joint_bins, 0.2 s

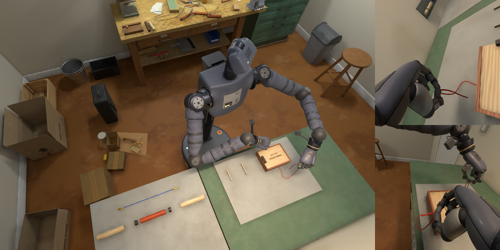R joints 48 23 -62 121 54 -67 38, 377 93 1003, -23 33 -91, 64 76 11, 0, tips 17 42 107, 19 51 108, 6 45 63, -10 43 56, -22 42 51. L joints 56 51 -57 90 87 -51 -35, 611 208 976, 21 -7 -98, -49 86 -17, 0, tips 17 -39 107, 19 -49 108, 6 -45 62, -10 -43 56, -22 -42 51. Torso joints 743. Base. Camera 647 -580 2170, -44 23 -87, 47 88 0

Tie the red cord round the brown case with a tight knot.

139 112 135 115 130 124 137 1 128 128 128 128 128 128 128 128 128 128 128 128 128 128 128 123 139 139 126 164 111 79 0 128 128 128 128 128 128 128 128 128 128 128 128 128 128 128 128 128 128 128
